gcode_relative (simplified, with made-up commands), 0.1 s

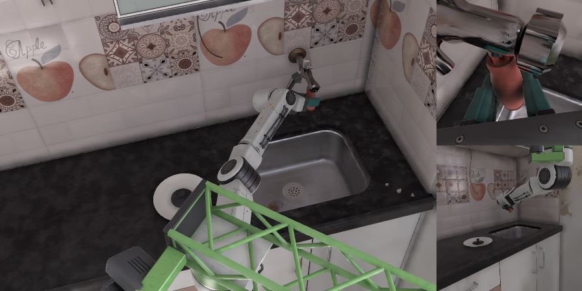R 503 -832 1000, -35 -79 -50, -94 29 20, 35. Camera -10 436 2326, 39 -53 -75, -85 -53 -7

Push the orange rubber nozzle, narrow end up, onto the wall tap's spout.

G91 G1 X0.4 Y-0.4 Z2.7 A0.0 B0.0 C0.0 S24.3
